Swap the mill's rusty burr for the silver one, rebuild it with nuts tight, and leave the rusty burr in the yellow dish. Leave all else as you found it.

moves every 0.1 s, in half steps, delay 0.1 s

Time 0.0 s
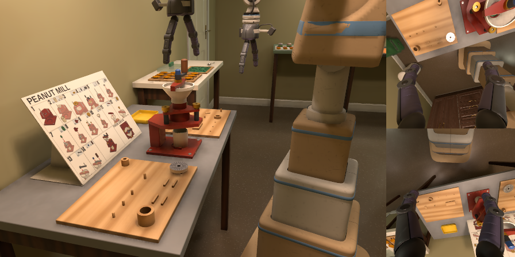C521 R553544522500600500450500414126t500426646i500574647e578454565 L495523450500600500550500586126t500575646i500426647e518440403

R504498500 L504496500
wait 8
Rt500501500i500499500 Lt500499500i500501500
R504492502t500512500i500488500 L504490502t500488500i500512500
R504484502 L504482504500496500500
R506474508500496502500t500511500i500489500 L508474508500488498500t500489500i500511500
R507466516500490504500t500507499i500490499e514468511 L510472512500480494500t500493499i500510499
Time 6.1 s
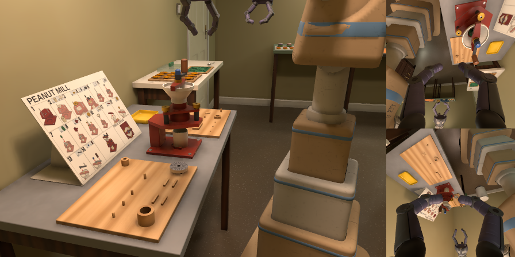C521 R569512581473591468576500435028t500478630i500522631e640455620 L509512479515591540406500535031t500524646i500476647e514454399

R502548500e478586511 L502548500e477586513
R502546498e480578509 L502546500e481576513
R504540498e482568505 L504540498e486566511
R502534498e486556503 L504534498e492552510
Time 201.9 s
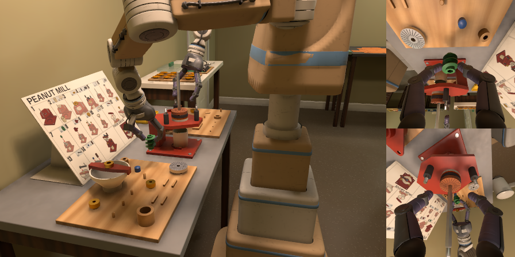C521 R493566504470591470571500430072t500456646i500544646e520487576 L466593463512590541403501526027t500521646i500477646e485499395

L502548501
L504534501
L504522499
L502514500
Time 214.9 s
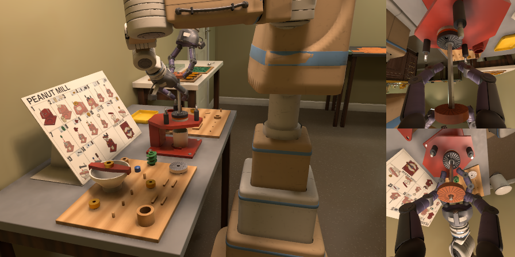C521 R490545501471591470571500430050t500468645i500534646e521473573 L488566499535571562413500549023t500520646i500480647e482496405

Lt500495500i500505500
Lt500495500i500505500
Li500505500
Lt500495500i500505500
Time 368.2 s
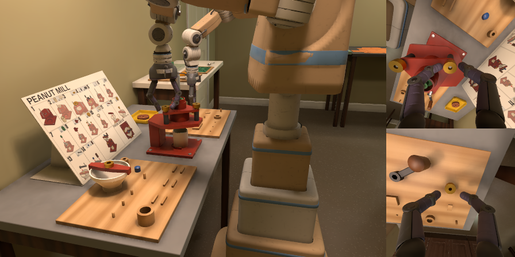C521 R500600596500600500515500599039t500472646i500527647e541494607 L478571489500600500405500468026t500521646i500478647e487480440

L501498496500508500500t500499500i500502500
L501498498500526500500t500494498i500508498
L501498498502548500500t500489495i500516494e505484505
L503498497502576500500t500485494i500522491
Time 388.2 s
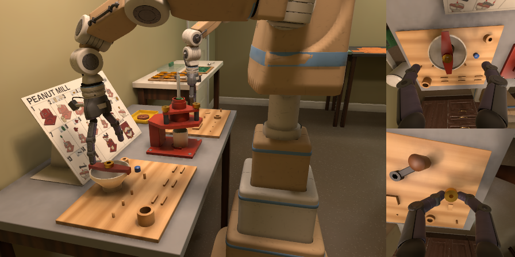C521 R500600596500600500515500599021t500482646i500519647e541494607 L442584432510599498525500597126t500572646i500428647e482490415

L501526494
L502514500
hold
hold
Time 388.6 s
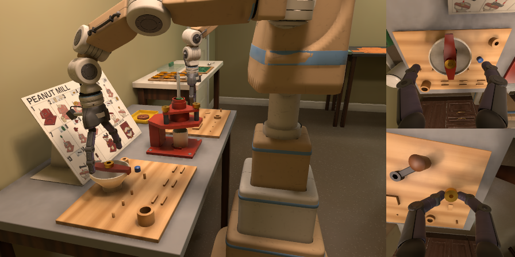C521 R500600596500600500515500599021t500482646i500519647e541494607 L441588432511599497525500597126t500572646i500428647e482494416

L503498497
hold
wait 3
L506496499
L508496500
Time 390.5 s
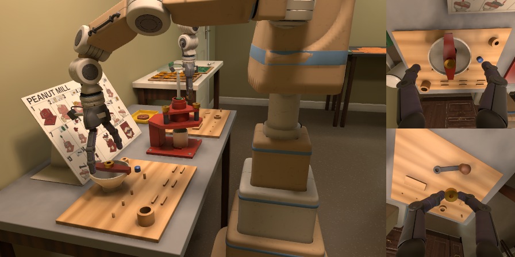C521 R496583573500600500477500597021t500482646i500519647e534483598 L441588432510599497525500597126t500572646i500428647e482494416

R486456417500462500500
R486458419500464500500
R489458420500462500500
R488458418500462500500
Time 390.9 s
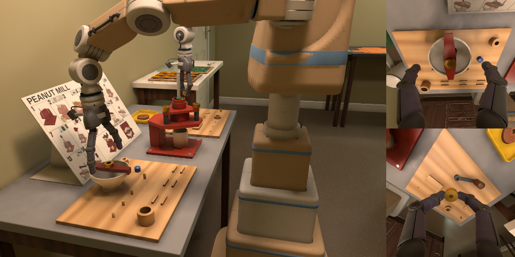C521 R493575555499600500451499587021t500482646i500519647e527477588 L441588432510599497525500597126t500572646i500428647e482494416

R486458419500462500500
R486458419500464500500
R487458421500464500500
R487458421498462500500
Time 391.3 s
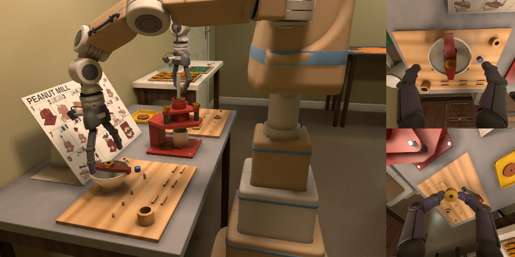C521 R489566538499600501429499570021t500482646i500519647e522472574 L441588432510599497525500597126t500572646i500428647e482493416

R487458421498462500500
R489458420500462500500
R490466426500466500500
R491494440499472502500
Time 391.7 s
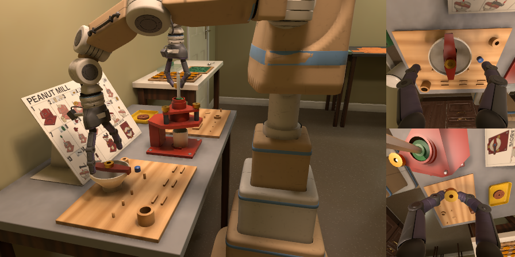C521 R486558521499600501412499548021t500482646i500519647e520467558 L441588431510599498525500597126t500572646i500428647e482493416

R495522462499482502500
R498534482500490500500 L504496501
R501530496
R504516501
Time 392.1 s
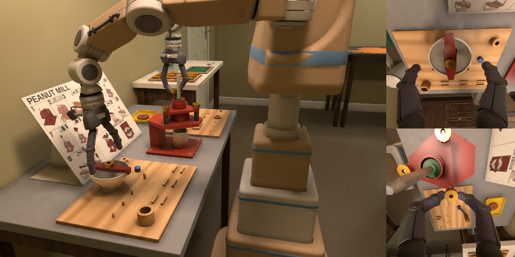C521 R485564515500600501408499539021t500482646i500519647e519471552 L441589431510599498525500597126t500572646i500428647e482494416

Rt500513495i500479491
hold
hold
hold
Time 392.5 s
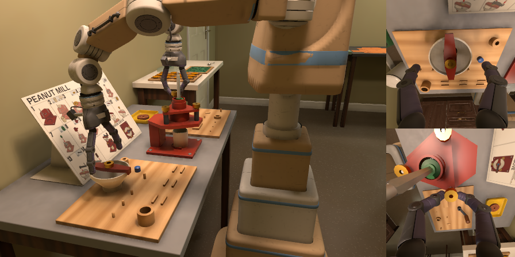C521 R485565515499600500408499540021t500482646i500519646e518471553 L441588431510599498525500597126t500572646i500428647e482493416

hold
R503498505
hold
hold
hold
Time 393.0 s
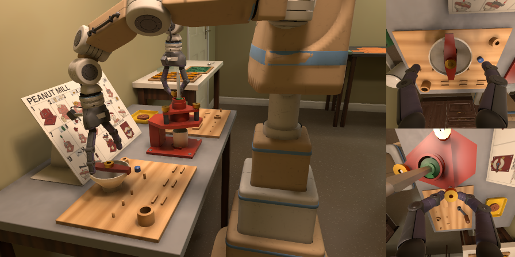C521 R485565516499600500408499540021t500482646i500519646e518471553 L441588431510599498525500597126t500572646i500428647e482494416

R504502501
R504508501
R504512501500500498500
R504512501
R504512501
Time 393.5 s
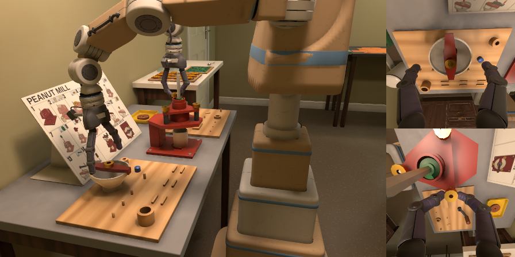C521 R485567515500600500408500540021t500482646i500519646e518473553 L441588431510599498525500597126t500572646i500428647e482494416

R504510501
R504508501
R502506501
hold
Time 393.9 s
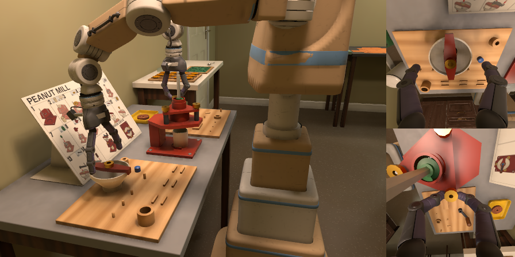C521 R485570515500600500408500540021t500482646i500519646e517475552 L441588431510599498525500597126t500572646i500428647e482493416

hold
R504500501500508500500
R504500501500518500500
R502498501500534500500
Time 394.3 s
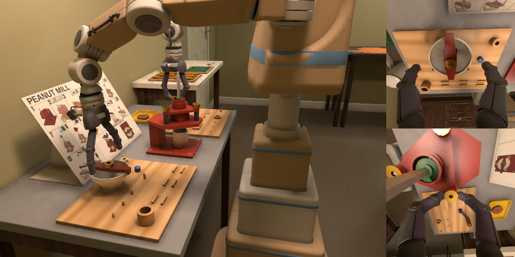C521 R485570515500600500410500543021t500482646i500519646e517475552 L441588431510599498525500597126t500572646i500428647e482494416

R502498501498552500500
R505500503499578502500t500514494i500478491
R505500503500600500500
R503498503500612500500
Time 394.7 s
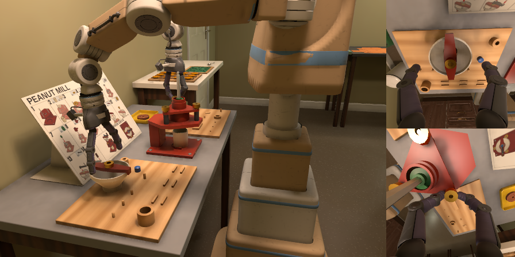C521 R485570515499600500438500579021t500482646i500519646e517479554 L441588431510599498525500597126t500572646i500428647e482494416

R503498503500614500500e499510494
R505500503500612500500
R504498501500614500500e499504496
R505500503500614500500e499502496
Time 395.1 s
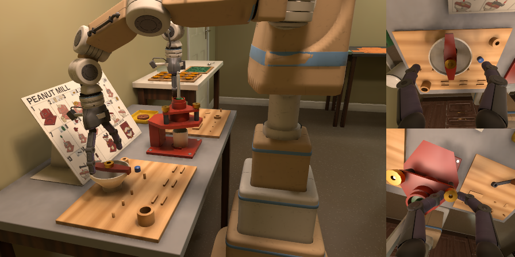C521 R485570515500600500518500598021t500482646i500519646e516480555 L441588431510599498525500597126t500572646i500428647e482494416

R505500503500612500500e499504496
R505498503500612500500e499504496
R505498503500612500500e500500492
R505500503500612500500e500500492
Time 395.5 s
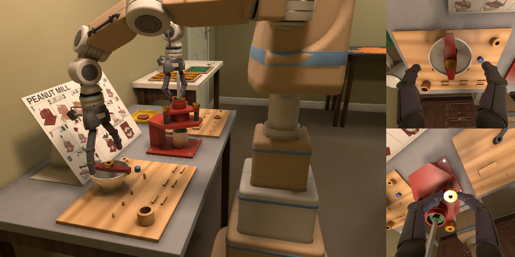C521 R485570515500600500585500553021t500481646i500518646e516480555 L441588431510599498525500597126t500572646i500428647e482494416

R505498503500612500500e499504496
R505498503500608500500e499504496
R505500503500608500500e499504496
R504498501500606500500e499504496
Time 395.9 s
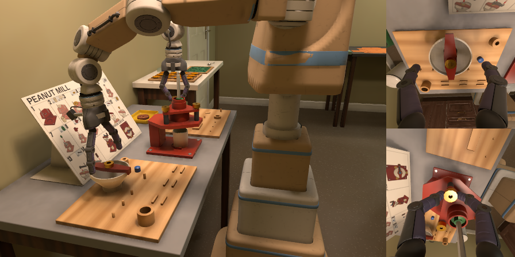C521 R485570515499600500594501466021t500481646i500518646e516480555 L441589431510599498525500597126t500572646i500428647e482494416

R504498501500598500500e499504496
R505500503500562500500
hold
hold
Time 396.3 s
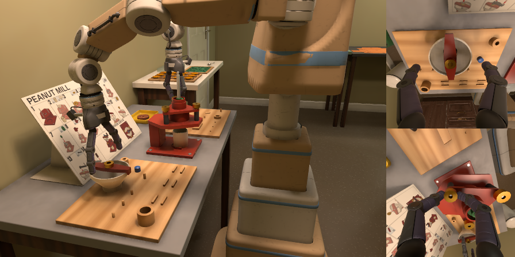C521 R485570515499600500568501427020t500481646i500518646e516481555 L441588431510599498525500597126t500572646i500428647e482494416

hold
R504496501t500508498i500489497
R504494501500492500500t500501500i500499500
R504494501500472500500t500498500i500502500
R505496503500450500500t500496500i500504500
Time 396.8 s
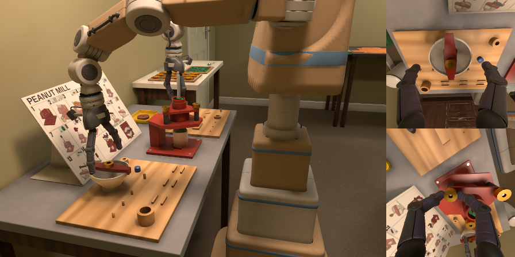C521 R485570515500600501571501429023t500480647i500519647e516480554 L441588431510599498525500597126t500572646i500428647e482494416

R504496501500422500500t500496499i500504499
R502496500500400500500i500503500
R502498501500390500500e505474486
R503498503500388500500t500499500
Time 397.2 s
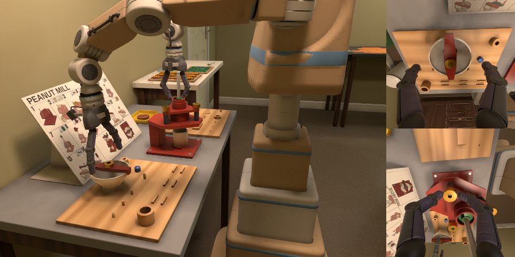C521 R485570515500600501599500484031t500476646i500523646e517476553 L441588431510599498525500597126t500572646i500428647e482494416

R502496501500390500500i500501500
R502498501500388500500
R502498501500386500500
R504498501500390500500e501498496
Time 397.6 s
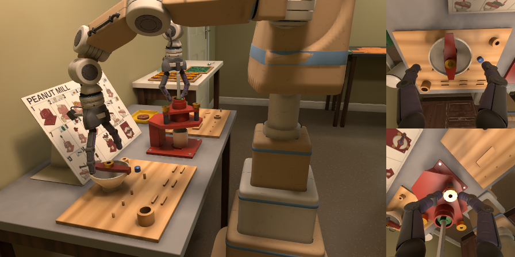C521 R485570515500600501578500563032t500475646i500524646e519471550 L441588431510599498525500597126t500572646i500428647e482494416

R504496501500390500500e499506502
R503496503500388500500e498506500
R502498501500386500500e500502498
R502498501500386500500e499504496
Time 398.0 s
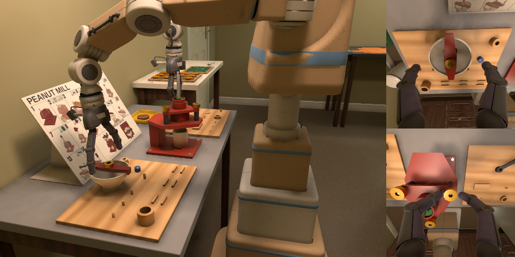C521 R485570515500600500506500600032t500475646i500524646e519471550 L441588431510599498525500597126t500572646i500428647e482494416

R504498501500388500500
R504498499500388500500e502494491
R504496501500388500500
R503498503500394500500
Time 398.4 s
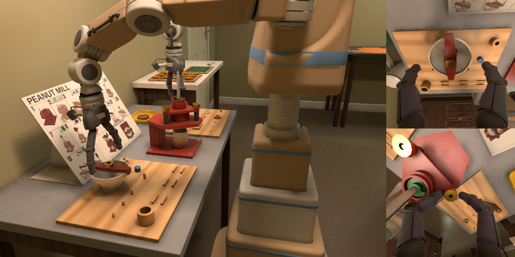C521 R485570515500600500431500572032t500476646i500524646e519469549 L441588431510599498525500597126t500572646i500428647e482493416

R503498503500434500500
hold
hold
hold
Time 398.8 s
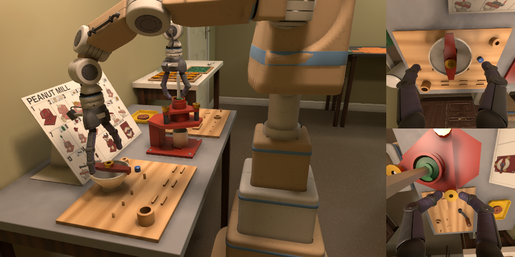C521 R485570515500600500408500539032t500475646i500524646e520467548 L441588431510599498525500597126t500572646i500428647e482494416

R502498501t500504500i500496500
hold
R502498501500502500500t500505500
R502498501500508500500t500504500i500496500
R502498501500526500500t500502499i500497499
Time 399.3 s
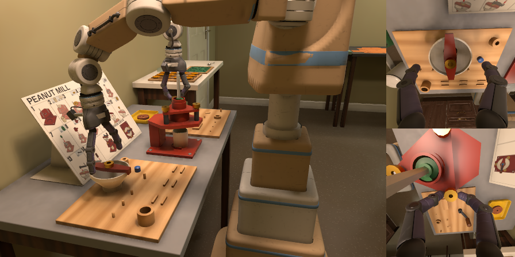C521 R485570515500600500409500541026t500479646i500521646e520467548 L441588431510599498525500597126t500572646i500428647e482494416

R502498501500548500500t500507498i500489497
R504498501500576500500t500512495i500482493
R505496503500600500500t500513495i500480492
R502496501500610500500t500514495i500480492
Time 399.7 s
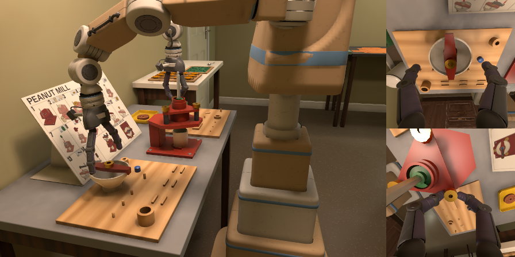C521 R485570515500600500435500576021t500481645i500519646e519471550 L441588431510599498525500597126t500572646i500428647e482494416

R502496501500614502500t500513495
R504496501500614502500
R503496503500612500500
R503498503500610500500
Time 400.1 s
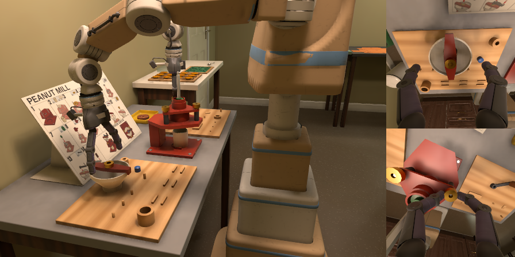C521 R485570515500600500513500599021t500481645i500518646e517476553 L441588431510599498525500597126t500572646i500428647e482494416

R504498501500610500500
R505496503500612500500
R505496503500614500500e498512500
R504498501500612500500e500502498
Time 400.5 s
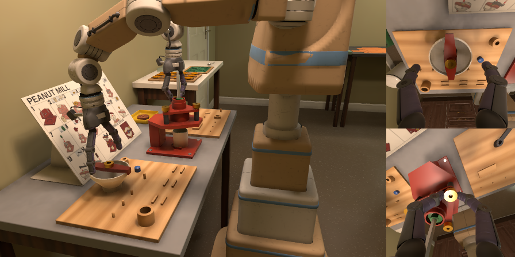C521 R485570515500600500582500558020t500481645i500518646e516480555 L441588431510599498525500597126t500572646i500428647e482494416

R504496501500612500500e500498492
R505496503500614500500e501496494
R505498503500610500500
R504496501500612500500e499504496
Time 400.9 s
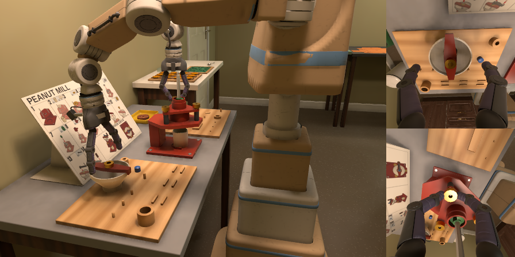C521 R485570515500600500598500478020t500481645i500518646e516480555 L441588431510599498525500597126t500572646i500428647e482494416

R504496501500606500500
R505496503500566500500e500500492
R505496503500524500500
hold
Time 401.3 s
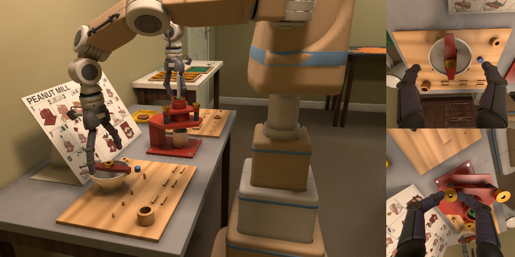C521 R485570515500600500568500427020t500481645i500518646e517480555 L441589431510599498525500597126t500572646i500428647e482494416

hold
R504496501500496500500t500510496i500486495
R504496501500492500500t500503499i500495499
R504496501500474500500t500499500i500501500
